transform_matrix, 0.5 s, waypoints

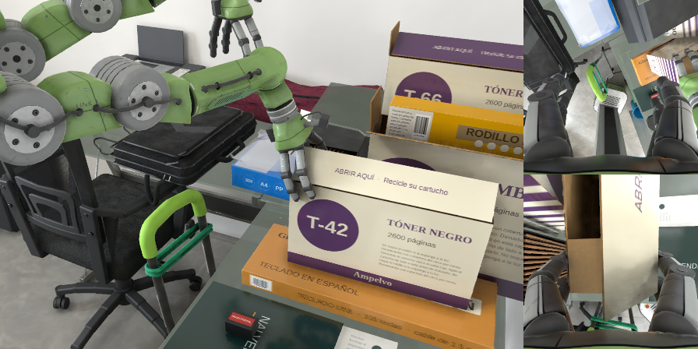R 707 -8 999, 34 -23 -91, -69 -72 -8, 107, tips 18 -63 148, 18 60 148, -18 61 147, -18 -61 147. L 636 263 1191, 7 -4 -100, 29 -96 6, 126, tips 18 74 147, 18 -74 147, -18 -74 147, -18 74 147. Camera 274 -805 1562, 31 79 -52, 93 -37 0
right matrix: 0.637 -0.690 0.343 0.707 -0.654 -0.720 -0.233 -0.008 0.408 -0.075 -0.910 0.999; gripper: 0.107; thumb: 0.018 -0.063 0.148; index: 0.018 0.060 0.148; middle: -0.018 0.061 0.147; ring: -0.018 -0.061 0.147
left matrix: 0.956 0.286 0.066 0.636 0.289 -0.956 -0.043 0.263 0.051 0.060 -0.997 1.191; gripper: 0.126; thumb: 0.018 0.074 0.147; index: 0.018 -0.074 0.147; middle: -0.018 -0.074 0.147; ring: -0.018 0.074 0.147

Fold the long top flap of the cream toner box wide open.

right matrix: 0.653 -0.675 0.343 0.673 -0.642 -0.734 -0.223 -0.017 0.403 -0.075 -0.912 1.000; gripper: 0.092; thumb: 0.018 -0.048 0.150; index: 0.018 0.035 0.149; middle: -0.018 0.035 0.149; ring: -0.018 -0.038 0.149
left matrix: 0.956 0.285 0.069 0.635 0.288 -0.957 -0.036 0.263 0.056 0.054 -0.997 1.192
